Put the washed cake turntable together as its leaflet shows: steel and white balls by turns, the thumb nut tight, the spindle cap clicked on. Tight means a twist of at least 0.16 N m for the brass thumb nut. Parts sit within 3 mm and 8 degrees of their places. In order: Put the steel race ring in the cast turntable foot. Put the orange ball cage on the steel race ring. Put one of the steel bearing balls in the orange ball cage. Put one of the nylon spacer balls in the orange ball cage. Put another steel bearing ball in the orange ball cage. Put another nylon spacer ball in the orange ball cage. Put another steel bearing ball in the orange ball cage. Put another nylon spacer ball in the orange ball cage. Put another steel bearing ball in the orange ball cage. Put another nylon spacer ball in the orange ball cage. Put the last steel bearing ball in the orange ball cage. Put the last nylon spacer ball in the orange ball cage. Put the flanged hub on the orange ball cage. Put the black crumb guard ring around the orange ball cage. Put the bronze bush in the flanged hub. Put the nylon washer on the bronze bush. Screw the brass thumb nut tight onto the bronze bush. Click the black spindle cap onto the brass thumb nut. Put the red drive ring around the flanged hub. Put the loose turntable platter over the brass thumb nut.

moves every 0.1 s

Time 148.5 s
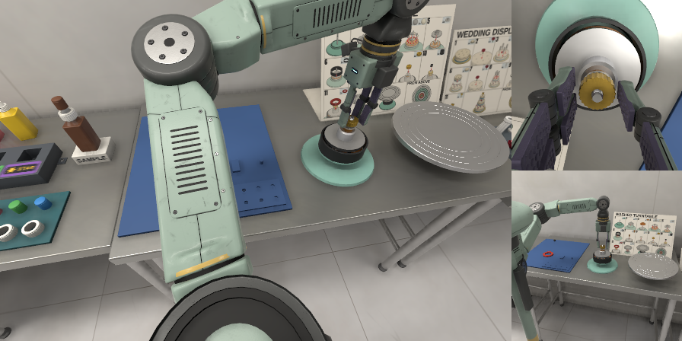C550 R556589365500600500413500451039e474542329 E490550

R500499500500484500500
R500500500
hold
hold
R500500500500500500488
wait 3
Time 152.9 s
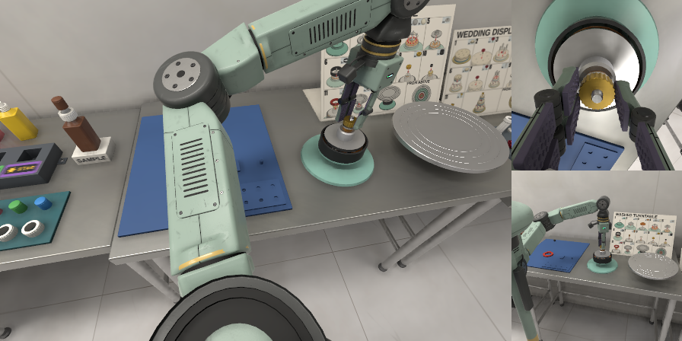C550 R556589365500600500555500416034e475555335 E490550

hold
hold
hold
R500500499500491500500
R500500499500474500500
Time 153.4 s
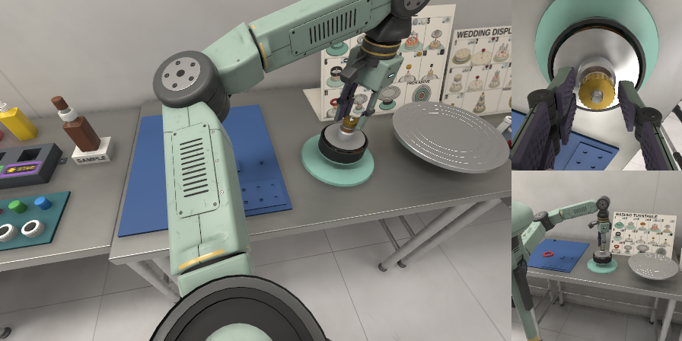C550 R556589365500600500563500423039e475555334 E490550

R500500500500460500500
R500500500500450500500
R500500500500447500500e497485494
R500500500500445500500
R500499501500444500500
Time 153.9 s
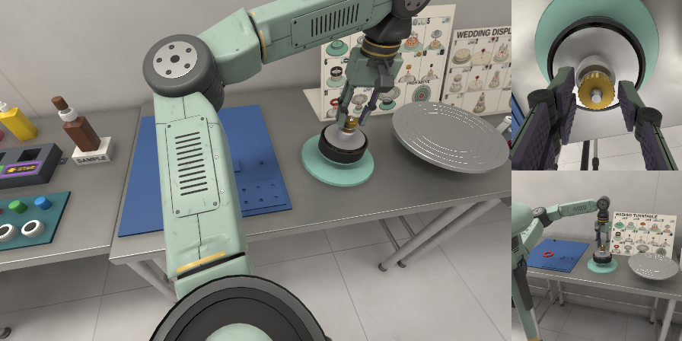C550 R556589365500600500600500507039e474549332 E490550

R500499501500444500500
R499500500500445500500
R500500500501446500500
R500500499501445500500e499497498
R500500500500445500500
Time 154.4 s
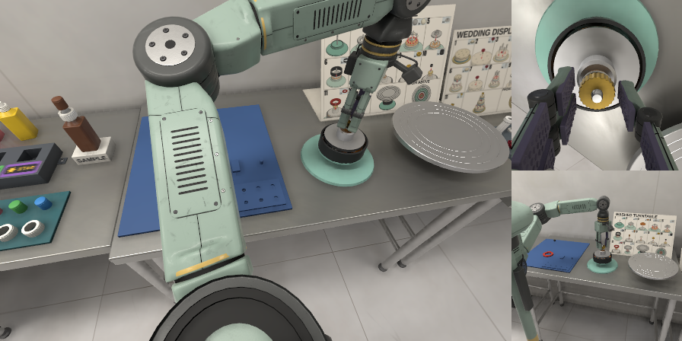C550 R556589365500600500554500584039e474543330 E490550

R500500500500445499500e499502501
R500499500500444500500e499502501
R500500500500445500500e500500500
R500501500500445500500e500500500
R500500500500446500500
